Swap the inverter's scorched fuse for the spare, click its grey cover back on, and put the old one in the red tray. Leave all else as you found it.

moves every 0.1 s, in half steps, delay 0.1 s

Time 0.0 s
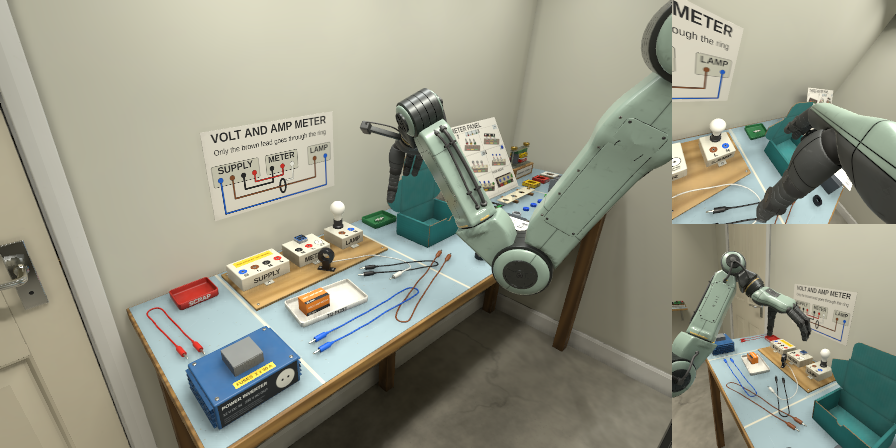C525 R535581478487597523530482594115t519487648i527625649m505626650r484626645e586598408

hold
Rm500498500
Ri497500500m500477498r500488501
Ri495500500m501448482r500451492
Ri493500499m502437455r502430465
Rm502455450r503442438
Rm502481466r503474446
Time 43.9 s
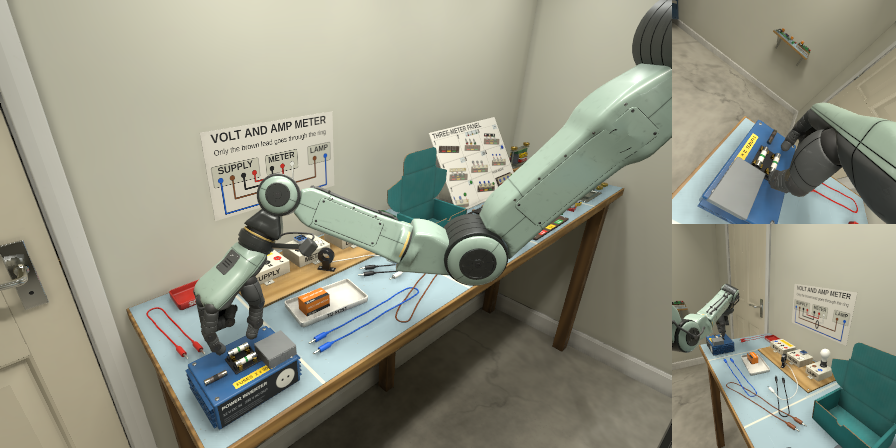C525 R454618381499600499423499437019t520530649i520583650m508552589r487549580e557584396

Rt500511500i501489500
Rt500511500i501490500
Rt500503499i500496499m500500499r500500499
Ri500499500m499500500r500499500
Rt499502500i500498500
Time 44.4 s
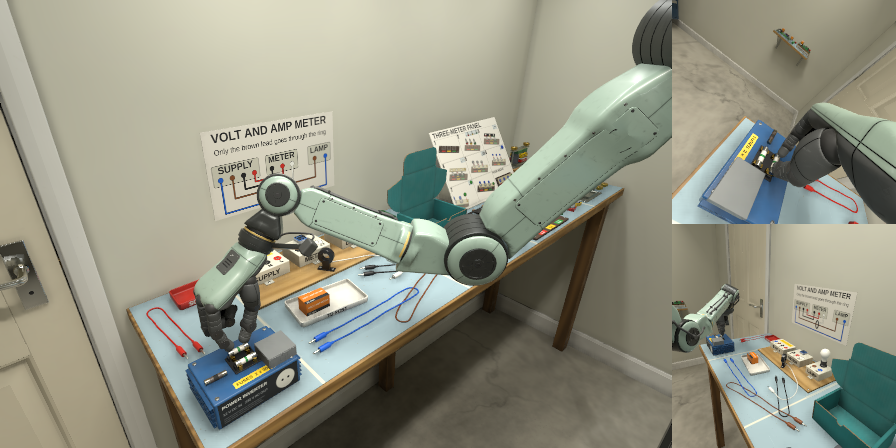C525 R454618381499600499423499437002t520540648i521571650m508552589r487549579e557584396

Rt500502500i500498500
Rt500506499i501494498m500500497r500500497
Rt500501500i500499500m500500501r500501500
Rt500501500i500499500m500500501
Rt500504499i500497499m500500498r500501499
Rt501500500i500501500m500501500r500500501
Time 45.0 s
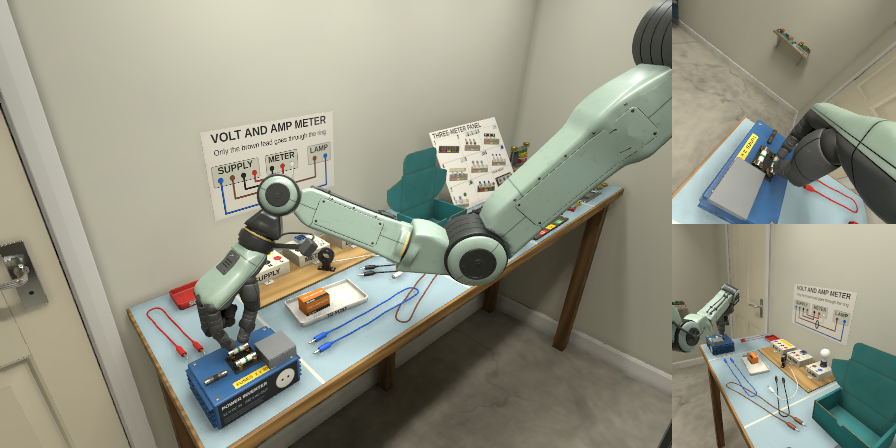C525 R454618381499600499423499437000t520544648i522568650m507552589r487549579e557584396

R500502500t500503499i500498499m500500499r500500499
R500508500t500497501i500503501m500500502r500499501
R502514500t500501500i500500501m500500501
R502514500t500503499i500498499m500500497r500500497
R502520500t500504499i500497499
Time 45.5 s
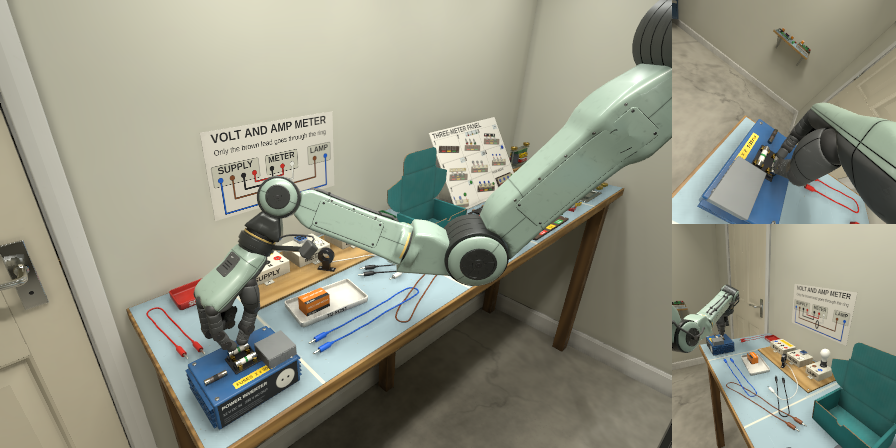C525 R454619381499600499423499437000t520546648i522566650m508553589r487548579e557584396

R500526500m501500496r500500496
R498524500m501500496r500500497
Rm500500496r500500497
Rm500500496r500501497
Rm500500496r500501497
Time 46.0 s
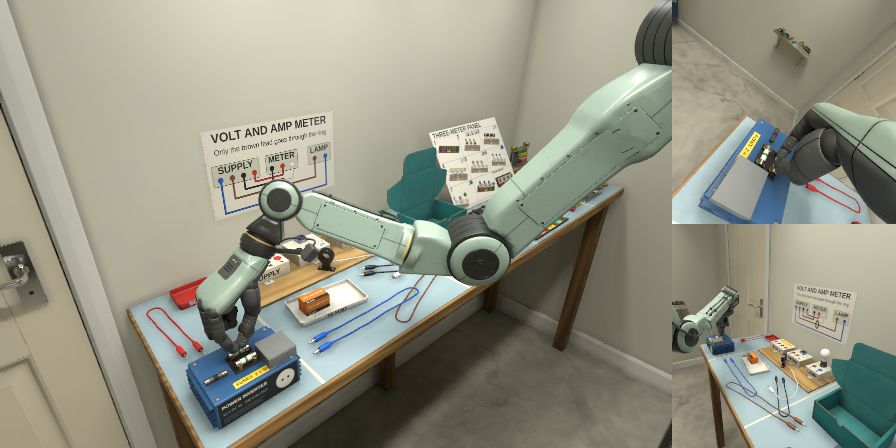C525 R454620381499600499423499437000t520549647i522565649m508553582r487549573e557584396

Rr500501497
R500508500m500501498r500501498
R500490500
R498474500r500501499
R500464502t499495501i499504501m500499510r500498510
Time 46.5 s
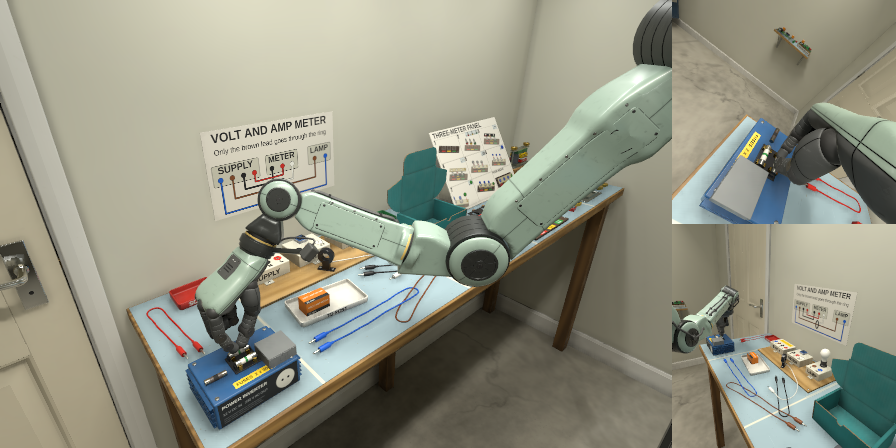C525 R454618381500600499423499437000t520548647i522565649m508554578r487550570e557584396

R502474502
Rt500496501
Ri500501501m500500503
hold
hold
